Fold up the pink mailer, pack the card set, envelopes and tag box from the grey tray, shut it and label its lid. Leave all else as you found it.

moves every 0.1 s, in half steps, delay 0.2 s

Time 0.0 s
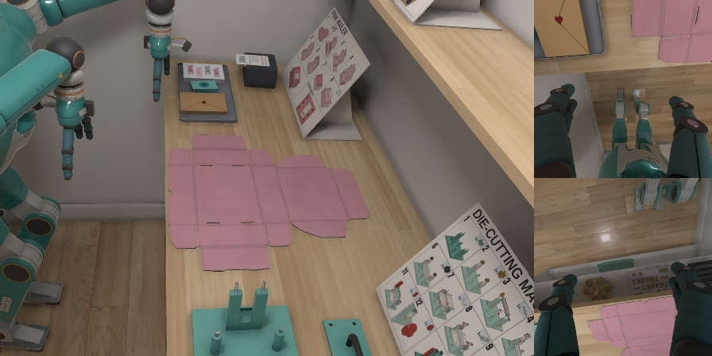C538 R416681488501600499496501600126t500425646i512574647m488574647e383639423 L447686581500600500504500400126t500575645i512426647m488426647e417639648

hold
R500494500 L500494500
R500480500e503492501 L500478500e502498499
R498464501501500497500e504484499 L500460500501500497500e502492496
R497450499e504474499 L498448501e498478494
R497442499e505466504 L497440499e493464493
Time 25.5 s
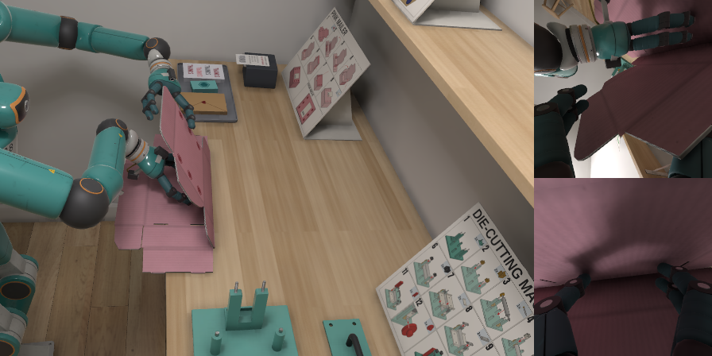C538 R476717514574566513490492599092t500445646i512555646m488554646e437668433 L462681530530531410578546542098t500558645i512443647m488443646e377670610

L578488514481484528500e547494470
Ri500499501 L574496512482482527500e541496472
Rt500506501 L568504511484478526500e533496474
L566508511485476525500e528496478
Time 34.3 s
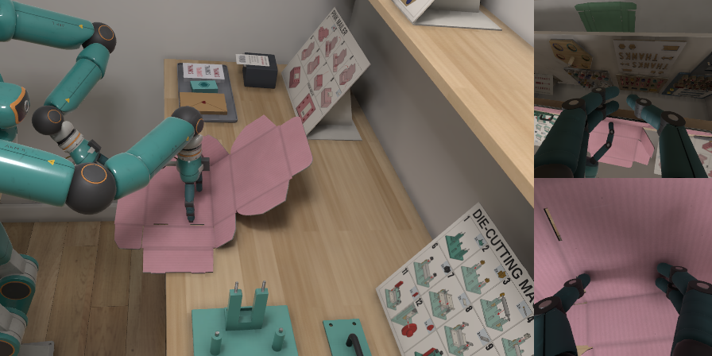C538 R482718500511599502497498600093t500445645i512555646m488554646e440659432 L430726519567574496495510599009t500514646i512487647m488487647e404663591

L536450507505492535500
L541460506505492535500m500497501
Rt500502500i500498501 L543466506502494535500m500497501
Rt500501500 L545474508501496536500m500497501
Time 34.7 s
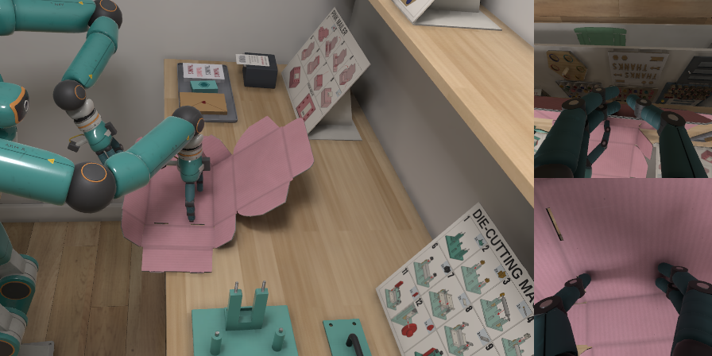C538 R482718500511599502498498600093t500445646i512556647m488554646e440658433 L434716520550587501490504599008t500514646i512487647m488489646e409647592

Ri500497501 L548482510499498537500
L558490511496498537500m500497501
L567496512495498535500m500498501
Rt500501501i500496501 L563506510495498528500
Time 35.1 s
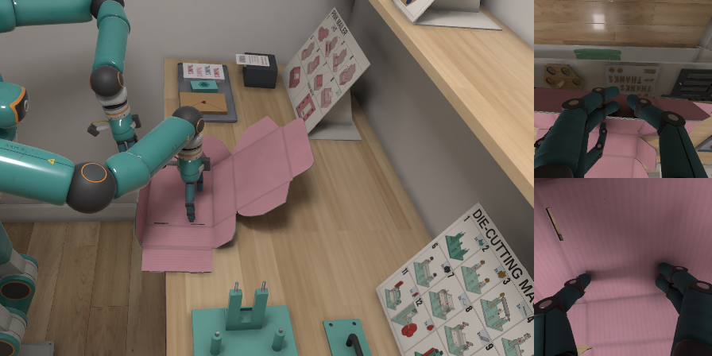C538 R482718500511599502498498600093t500445645i512556647m488554646e440658433 L441711522525597503487500599009t500514646i512487647m488487646e411637591

L553514507496498519500
Rt500501501 L541518506499500513500m500500501
L531518506500500507500
L521514505
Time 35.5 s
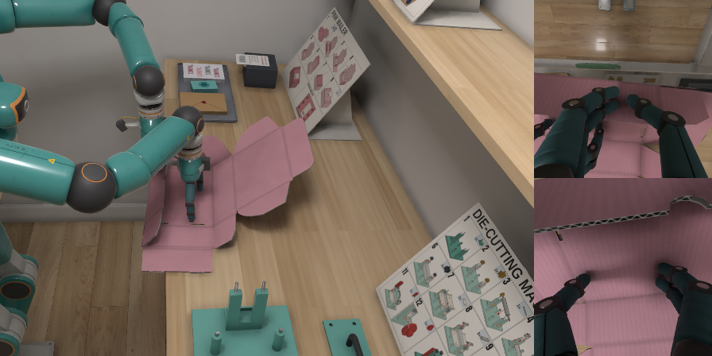C538 R482717500511599502498498600093t500445646i512555647m488554646e440658433 L453711523503600500486501599010t500514646i512487647m488486647e414637586

Ri500496500 Lm500499501
hold
Rt500501500i500495501 L509510506
Ri500495501 L507508507m500498501
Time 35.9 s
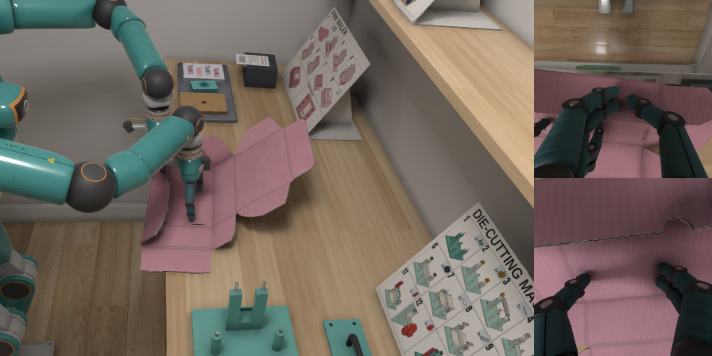C538 R482717500511599502497498600093t500445646i512555647m488554646e440658433 L455712523500600499487501599009t500514646i512487647m488488646e415639584

Rt500501500 L494490509
L479466512m500498501
Ri500495501 L477448523e482462530
L484444540e475458537
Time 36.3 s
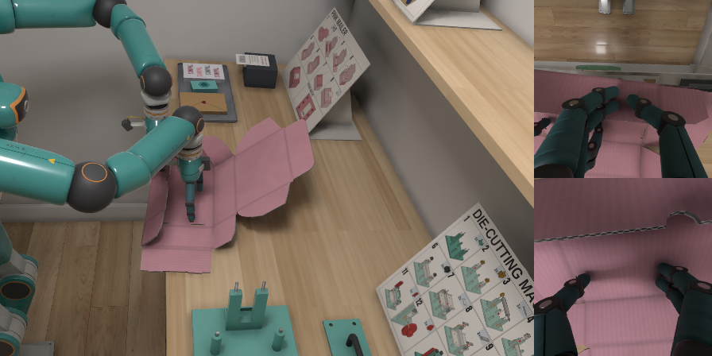C538 R482718500510599502497498600093t500444645i512555646m488554646e440658433 L454710524501600500487501599010t500514646i512487647m488486647e414638585

L499444562501500497500
L512450577499500496500m500501500
Ri500494501 L533468582500502486500
Ri500494502 L551490581500504476500m500501499
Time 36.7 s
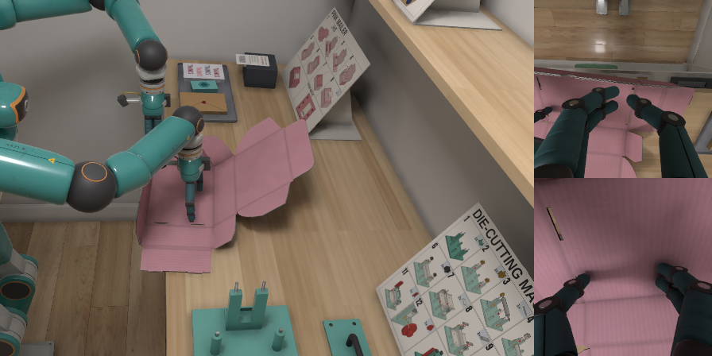C538 R482718500510599502497498600093t500444645i512555646m488554646e440658433 L451698534503600500487501599010t500514646i512487647m488486647e409630593

L562506579500504468500
L567510580499504464500
L570514576499504464500
L573518574498504465500e469512526
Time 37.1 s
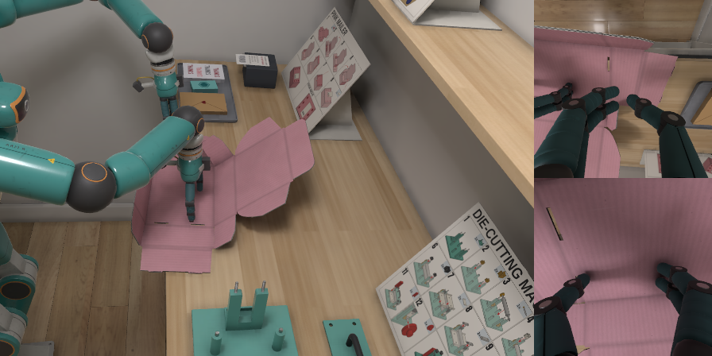C538 R482718500510599502497498600093t500444645i512555647m488554646e440658433 L463696551521598498490504599009t500514646i512487647m488487646e399628604

L578524567500504468500
L581528561499502471500
Rt500503500 L575536548498502477500
L565542538500500483500
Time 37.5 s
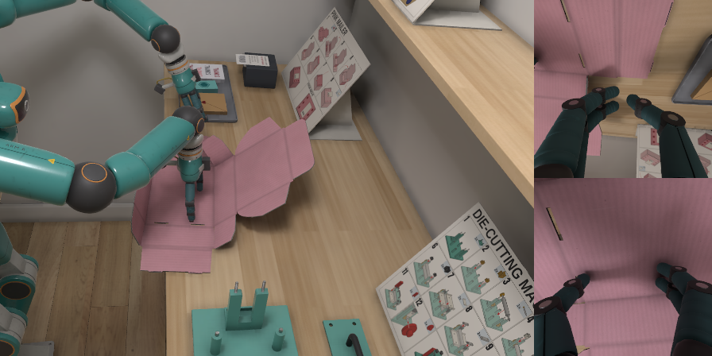C538 R482718500510599502497498600093t500444645i512554647m488554646e440658433 L477699565542591497494507600009t500514646i512487647m488487646e393631609

Rt500503501 L546550521500500490500
L527556508499500496500
Ri500494501 L513554501
L506548498
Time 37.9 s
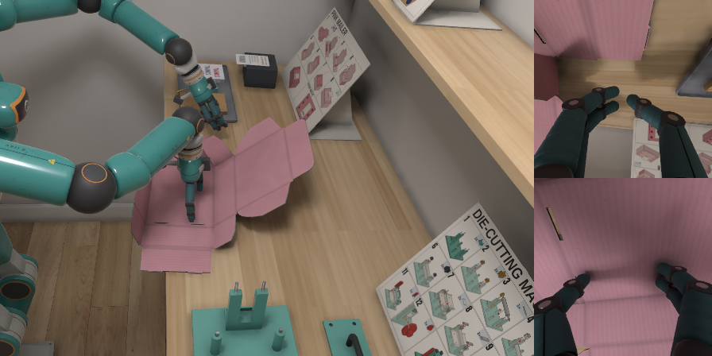C538 R482718500510599503497498600093t500444645i512555647m488554646e440659433 L491709573553585496496508600009t500514646i512487647m488487646e395639607

L503542501
L500536500
L487522499
L475510495
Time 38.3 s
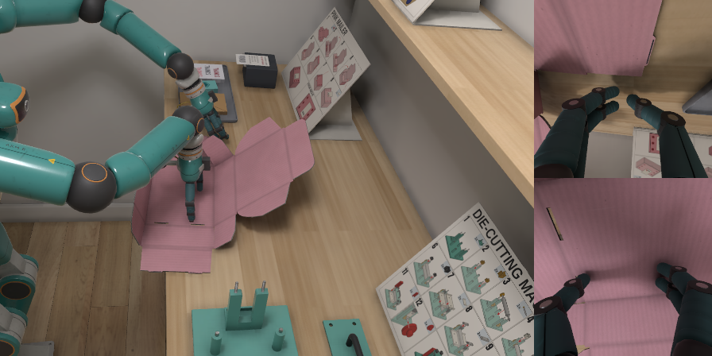C538 R482717500510599502497498600093t500444646i512554647m488554646e440658433 L492718573553584496496508600009t500514646i512487647m488487646e397645605

R495520496498496501500 L466510499501496502500e483492517
R493520497498492501500 L465510502501494502500e483492517
R492520498498492501500t500503500 L465510502501492502500e481496515
R492520498497492499500i500494501 L465510502499492503500
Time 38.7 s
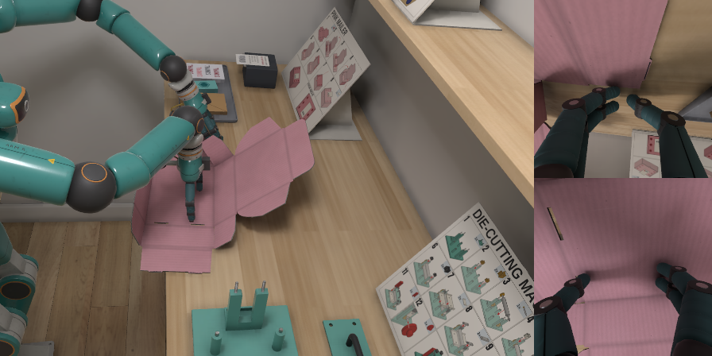C538 R482717500510599502496498600093t500444646i512554647m488554646e440658433 L488720573554584496494508600009t500514646i512488646m488487646e394645607

R493520500497492499500t500504500 L463510503499492503500
R494520499497492499500i500495501 L463510503501492502500
L474510501
Rt500505501 L487510499501498504500
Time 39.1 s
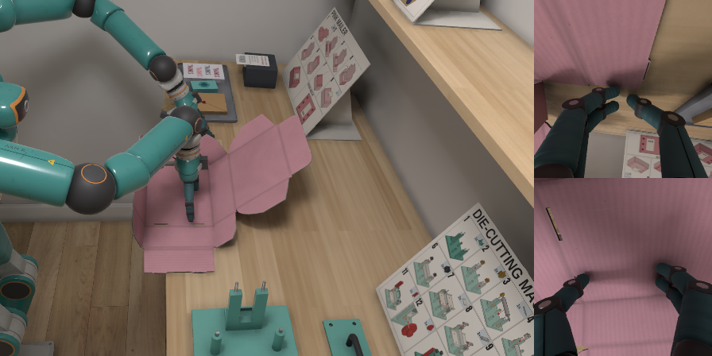C538 R480718500510599503490498599093t500443645i512553646m488554646e440659432 L482720573555584499489508599009t500514646i512487647m488487646e390644610

Ri500496501
Rt500506501
L496508501t500503500i500496500m500497500
Ri500496501 L501492502t500512500i500486500m500488500
L507474503500504500500t500520500i500480500m500481500
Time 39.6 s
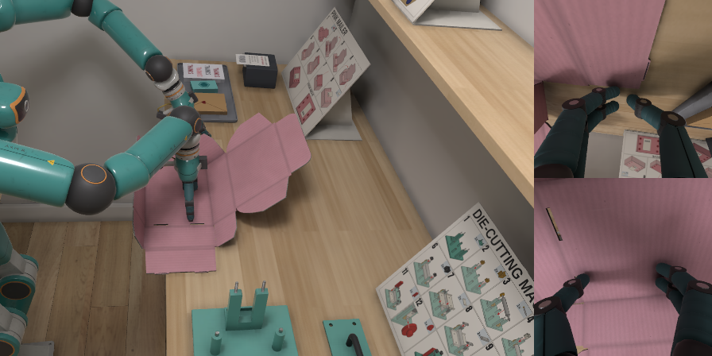C538 R480718500510599503487498599093t500444645i512553646m488554646e440659432 L479720573555584501486508599009t500514646i512487647m488487646e389644611

Rt500506501i500497502 L507464500499510496500t500525500i500471499m500477500
L501472497498516494500t500526499i500472499m500473500
Rt500506501 L495482496497522492500t500526500i500474500m500472500
L492486496496524491500
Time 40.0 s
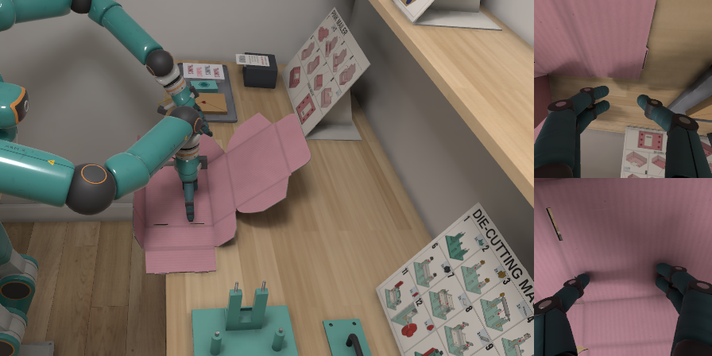C538 R480718500510599503487498599093t500444645i512554646m488554646e441659432 L480715574555583499489508599046t500533646i512468647m488470647e388642612

R500520500 L489488495496524491500
L489488495496524491500
Ri500497501 L491488494495526489500m500499500
L489490495495526489500
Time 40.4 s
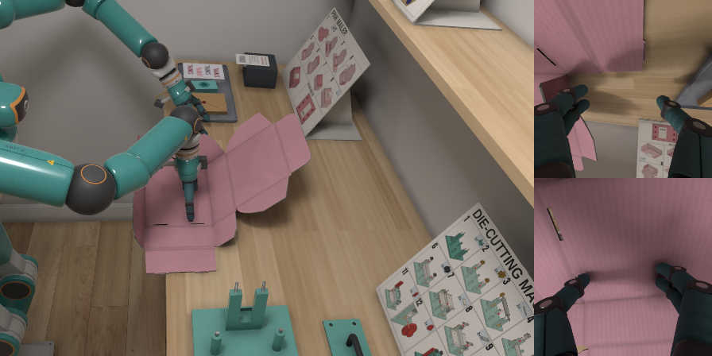C538 R480718500510599503487498599092t500445646i512554647m488554646e440659432 L478711572560579487507511599097t500558646i512443647m488443647e383639615

L491490497496524491500
L492490496496524491500
Rt500506500 L492488496496524491500
Ri500498501 L492490496496524491500
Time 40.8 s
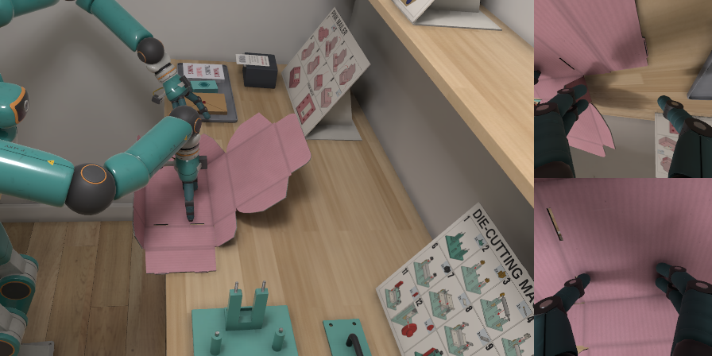C538 R480718500510599503487498599092t500445646i512553647m488554646e440659432 L475708570562574473526513596099t500558646i512443647m488442647e378636618

L498494494498524490500
L504500492498526490500
L509506489498526490500
Rt500504501 L512510489496524491500
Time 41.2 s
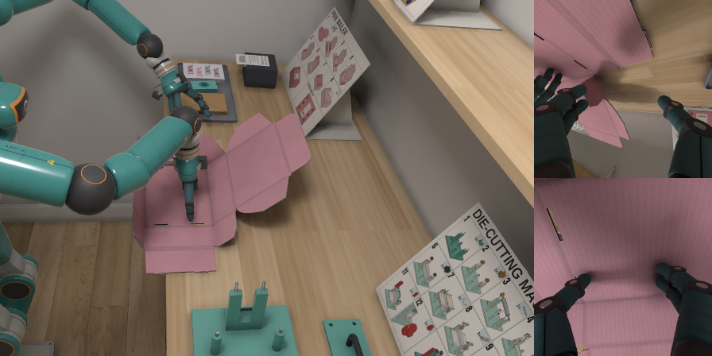C538 R480718500510599503487498599091t500446645i512554647m488554646e440659432 L474705569561568460544513589099t500558646i512443647m488442647e375635619

L514510488496524491500
Ri500499501 L515510487496524488500
Rt500503500 L515510487496526488500
L514510488496526491500e515542483
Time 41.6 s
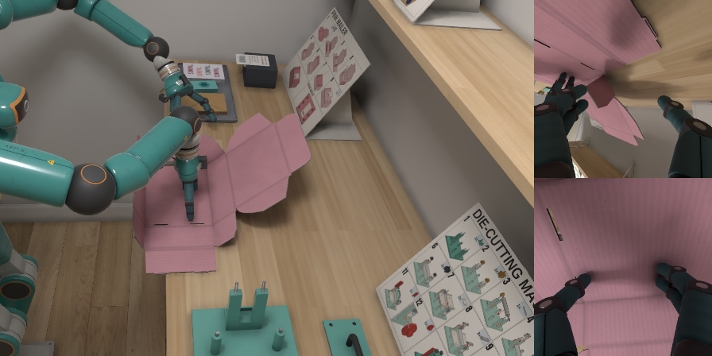C538 R480718500510599503487498599091t500446646i512553647m488554646e440659432 L476706566557563447560512579099t500558646i512443647m488442647e375645619

L514510488496524491500e519536482
L515510487498524490500
L514514485496524491500
Rt500502501 L517510486496522491500e524546469
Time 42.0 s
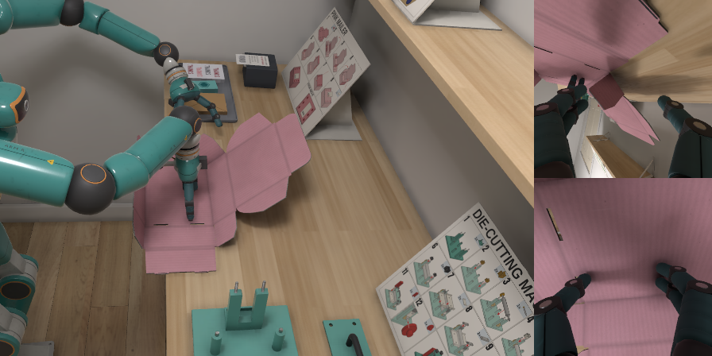C538 R480718500510599503487498599091t500446645i512553647m488554646e440659432 L478707563551556434575509565099t500558646i512443647m488442647e378655615

L516516474497518492500e525548466
Ri500500501 L518520459498514494500e525542463
L519526440499508496500
Ri500501500 L522528426
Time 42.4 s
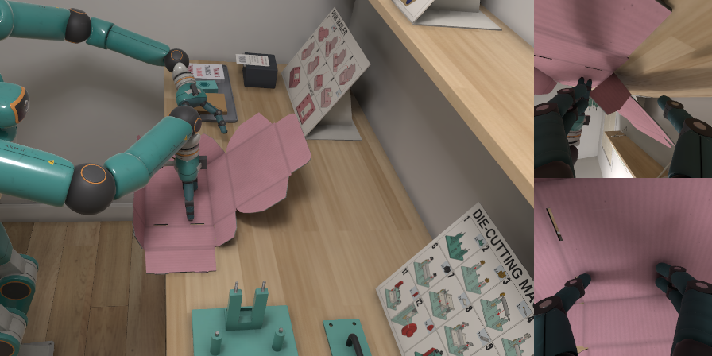C538 R480718501510599503487498599091t500445646i512553647m488554646e440659432 L481709558543551425585505552099t500558646i512443647m488442647e384665609

Rt500502500 L523530421
Rt500501500 L521528422
L500520444505502497500
Ri500501501 L477506470512504492500e488490518
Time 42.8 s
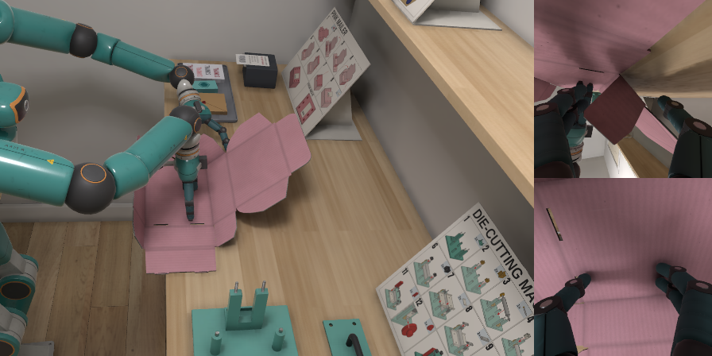C538 R480718500510599503487498599091t500446646i512553646m488554646e440658432 L485715543541549423587503548099t500558646i512443647m488442647e390671601

L464494486518504487500
Ri500502501 L463488485521504485500
Rt500501501 L465494485516502489500t500498500
L469502487509502492500t500497500
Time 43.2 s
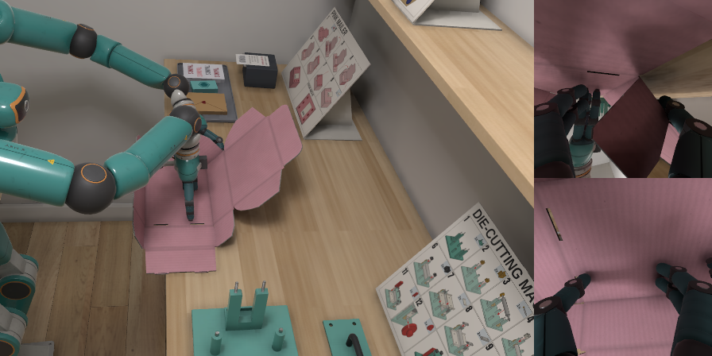C538 R480718501510599503487498599091t500445645i512553646m488554646e440659432 L482716535542553427588494547100t500560646i512443647m488442647e389670602

L482510491
Ri500503501 L494518495t500496500
L502520499501500502500
R501518497t500501500i500503501 L502524499t500496501
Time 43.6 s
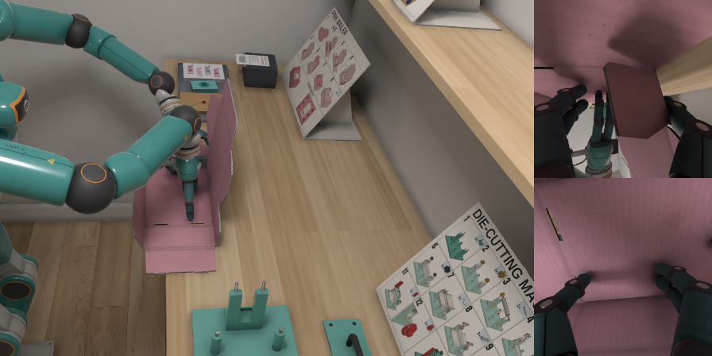C538 R480718501510599503487499599091t500445646i512553646m488554646e440658432 L476716533546556431588484545101t500561645i512443647m488442647e385667607

R499506496t500499500 L500526500
R497492492t500499500i500503501 Li500501501
R497478492
R500466493i500499500
